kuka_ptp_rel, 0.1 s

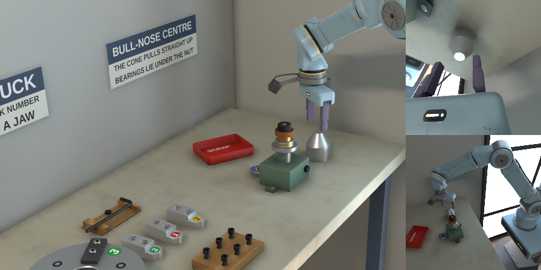R joints 9 33 -16 87 -10 72 79, 578 -184 100, 0 0 -100, 81 -59 0, 58. Torso joints 423. Camera -92 1119 680, 56 -73 -39, -80 -59 -5

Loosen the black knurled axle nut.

PTP_REL {A1 -3.16, A2 -1.38, A3 -3.21, A4 0.36, A5 0.38, A6 2.00, A7 10.05}
GRIP(41.6)
